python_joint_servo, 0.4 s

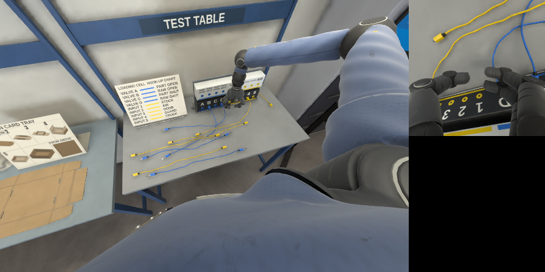R joints 91 53 -115 96 -66 -6 65, 758 -441 100, 5 -4 -100, 39 92 -2, 26, tips 0 -25 159, 15 24 160, -15 24 160. Torso joints 892. Base. Head -17 57. Camera 123 -30 843, 51 -15 -84, -29 -96 0
arm.servo_j([1.593, 0.925, -2.013, 1.674, -1.143, -0.099, 1.136])
arm.gripper.move(0.026)
arm.move_thumb(0.000, -0.025, 0.159)
arm.move_index(0.015, 0.024, 0.160)
arm.move_middle(-0.015, 0.024, 0.160)
torso.move(0.892)
base.move(0.000, 0.000, 0.000)
head.move(-0.299, 1.001)

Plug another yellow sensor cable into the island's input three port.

arm.servo_j([1.550, 1.019, -1.962, 1.734, -1.183, -0.120, 1.644])
arm.gripper.move(0.027)
torso.move(0.894)
head.move(-0.297, 1.000)
